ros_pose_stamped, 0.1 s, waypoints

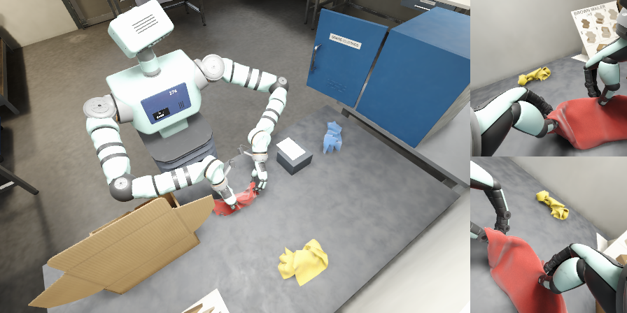R 480 35 63, -20 17 -97, 97 -11 -22, 0, tips 13 33 103, 17 46 105, 3 45 104. L 483 139 74, -1 -50 -87, -100 1 0, 1, tips 13 -35 103, 17 -48 104, 4 -48 104. Base. Camera 884 -138 925, -54 28 -79, 54 84 -7
right_pose: {position: {x: 0.4804, y: 0.0353, z: 0.0627}, orientation: {x: -0.744, y: -0.655, z: 0.020, w: 0.128}}
right_gripper: {position: 0.0000}
right_thumb: {thumb_x: 0.0131, thumb_y: 0.0331, thumb_z: 0.1035}
right_index: {index_x: 0.0174, index_y: 0.0456, index_z: 0.1052}
right_middle: {middle_x: 0.0032, middle_y: 0.0453, middle_z: 0.1044}
left_pose: {position: {x: 0.4826, y: 0.1392, z: 0.0741}, orientation: {x: 0.681, y: -0.686, z: 0.180, w: 0.183}}
left_gripper: {position: 0.0007}
left_thumb: {thumb_x: 0.0133, thumb_y: -0.0345, thumb_z: 0.1026}
left_index: {index_x: 0.0170, index_y: -0.0478, index_z: 0.1043}
left_middle: {middle_x: 0.0038, middle_y: -0.0478, middle_z: 0.1038}
base: {forward: 0.0000, left: 0.0000, turn_left: 0.000}

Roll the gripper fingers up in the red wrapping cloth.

right_pose: {position: {x: 0.4781, y: 0.0360, z: 0.0677}, orientation: {x: -0.756, y: -0.645, z: 0.006, w: 0.110}}
right_thumb: {thumb_x: 0.0135, thumb_y: 0.0406, thumb_z: 0.1009}
right_index: {index_x: 0.0169, index_y: 0.0391, index_z: 0.1021}
right_middle: {middle_x: 0.0034, middle_y: 0.0441, middle_z: 0.1028}
left_pose: {position: {x: 0.4825, y: 0.1390, z: 0.0743}, orientation: {x: 0.681, y: -0.686, z: 0.180, w: 0.183}}
left_gripper: {position: 0.0002}
left_thumb: {thumb_x: 0.0143, thumb_y: -0.0397, thumb_z: 0.1008}
left_index: {index_x: 0.0168, index_y: -0.0426, index_z: 0.1024}
left_middle: {middle_x: 0.0038, middle_y: -0.0480, middle_z: 0.1042}
base: {forward: 0.0000, left: -0.0002, turn_left: 0.000}
